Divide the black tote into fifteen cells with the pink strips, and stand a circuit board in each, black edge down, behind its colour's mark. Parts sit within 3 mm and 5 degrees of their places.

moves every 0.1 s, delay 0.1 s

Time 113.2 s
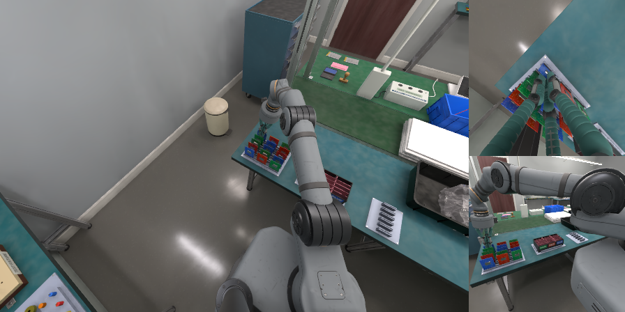C558 R538687407490599506556501583006e549598346

R500455499
R502450497
R512458487
R523471474e520451480
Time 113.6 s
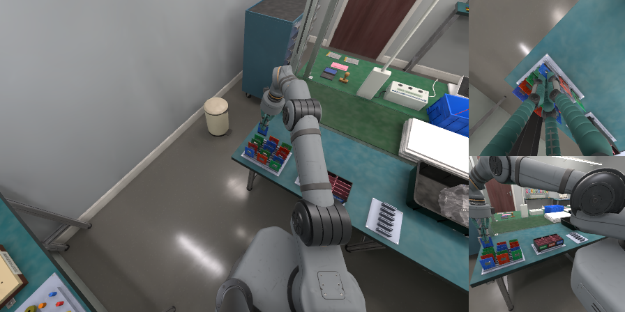C558 R538670407490599507556500583005e549589344

R532483464
R536493459
R537500457
R536502457
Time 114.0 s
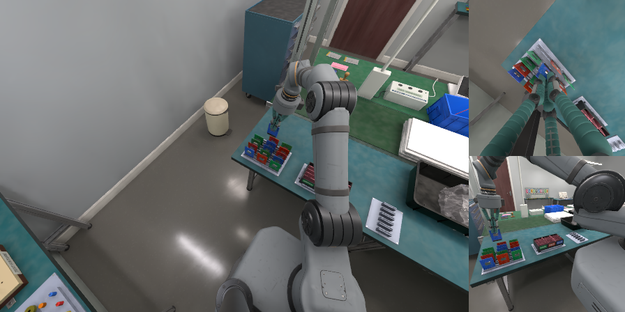C558 R551661394490599507556500583005e558568333

R538501457
R538500457
R538500457
R537501458
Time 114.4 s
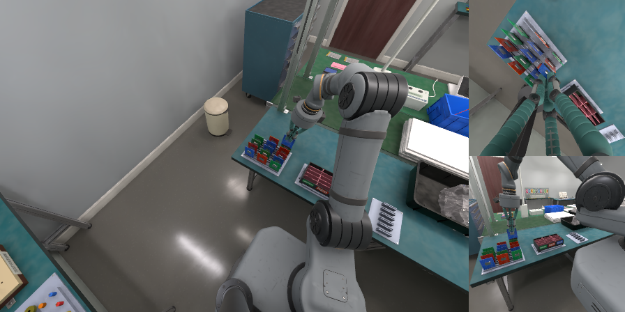C558 R569662374490599507556500583005e572554318

R537501458
R538500458
R538500458
R537500459
